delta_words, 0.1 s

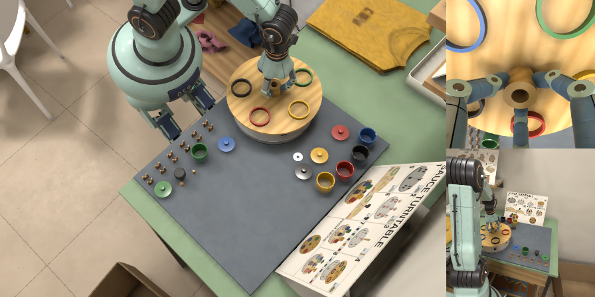R 78 1033 711, 0 100 0, 42 0 -91, 29, tips 0 -22 146, 19 12 146, -19 12 146. Base. Camera 1171, -6 89 45, 100 7 0

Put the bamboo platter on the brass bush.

R down 1 tipaway 0 close 15t500528484i466480474m533476473
